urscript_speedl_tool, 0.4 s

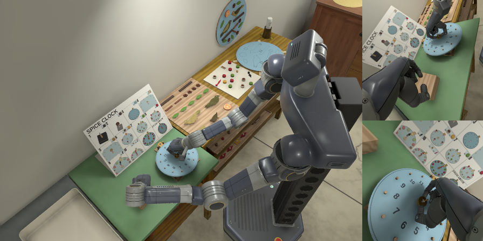R -102 1248 780, 0 100 0, -87 0 48, 13, tips 17 27 107, 18 65 108, 6 45 63, -10 43 56, -22 42 51. L -216 1139 540, 0 100 0, 6 0 -100, 9, tips 17 -30 106, 18 -64 108, 7 -44 74, -10 -40 66, -21 -39 60. Base. Camera 1296, -5 77 63, 100 7 0

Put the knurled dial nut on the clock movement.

speedl(in_tool([0.002, -0.007, -0.001, 0.02, 0.00, 2.05]), a=5) # right
rq_move(224) # right
set_thumb([0.001, -0.007, -0.002]) # right
set_index([-0.001, 0.007, 0.000]) # right
set_middle([0.000, 0.000, 0.000]) # right
set_ring([0.000, 0.000, 0.000]) # right
set_little([0.000, 0.000, 0.000]) # right
speedl(in_tool([0.000, 0.000, 0.000, 0.00, 0.00, 0.00]), a=5) # left
rq_move(231) # left
set_thumb([0.000, 0.000, 0.000]) # left
set_index([0.000, 0.000, 0.000]) # left
set_middle([0.000, 0.000, 0.000]) # left
set_ring([0.000, 0.000, 0.000]) # left
set_little([0.000, 0.000, 0.000]) # left
set_base([0.000, 0.000, 0.000])
